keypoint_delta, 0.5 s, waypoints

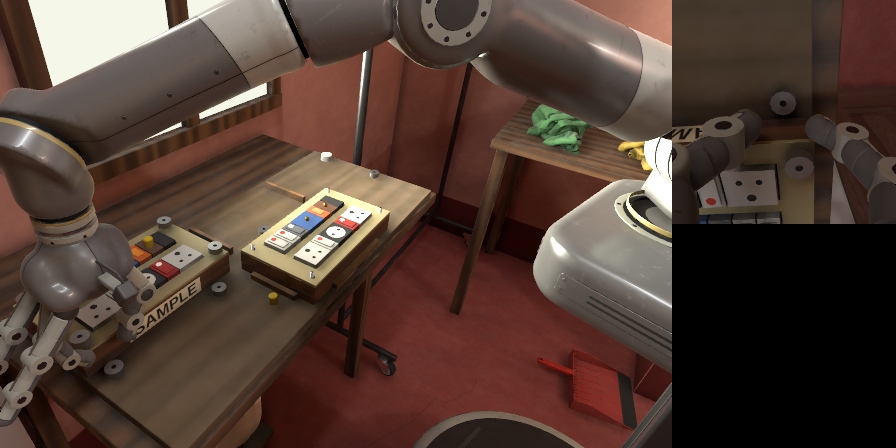R -270 478 399, 0 100 0, -62 0 -78, 32, tips 0 -29 176, 30 125 157, 0 27 178, -30 125 157. Camera 566, 4 57 82, 100 -7 0

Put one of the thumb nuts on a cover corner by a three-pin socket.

R500546501503499503497499496t500500500i500500500m500500500r500500500
